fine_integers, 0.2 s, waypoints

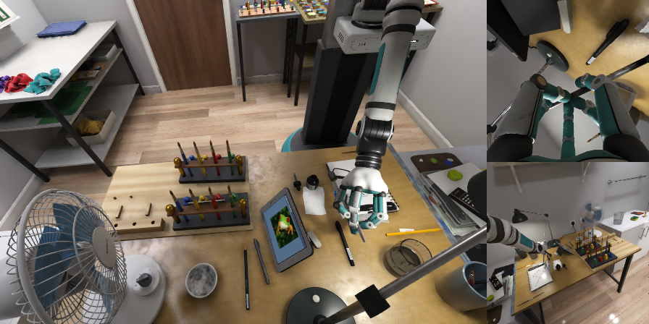R 861 -231 112, 79 -23 -57, 36 93 11, 6, tips 0 -7 131, 28 -4 148, 6 12 134, -7 12 134, -29 -6 149. Base. Camera 1112 -471 668, -65 -7 -76, -2 100 -7
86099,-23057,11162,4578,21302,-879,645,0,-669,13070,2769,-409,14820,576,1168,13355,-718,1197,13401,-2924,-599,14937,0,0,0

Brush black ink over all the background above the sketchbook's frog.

86072,-22985,10746,4571,21291,-879,0,0,-644,13077,2561,98,14678,431,588,13073,-445,654,13006,-2587,83,14732,3,-11,0
